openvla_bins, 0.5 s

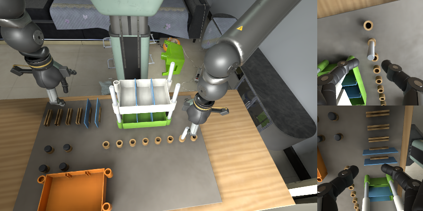R -337 -35 567, -9 55 83, -12 -83 54, 38, tips 0 -29 145, 23 101 131, 0 27 146, -23 102 129. L 122 72 616, -8 53 85, -14 83 -53, 38, tips 0 29 145, 23 -102 129, 0 -27 147, -23 -103 129. Base. Camera 1458, 9 -56 -82

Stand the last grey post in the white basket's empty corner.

128 128 128 128 128 128 78 128 128 128 128 128 128 128 128 128 128 128 128 127 134 137 128 128 128 72 128 126 128 128 128 128 128 130 128 128 128 128 128 128 128
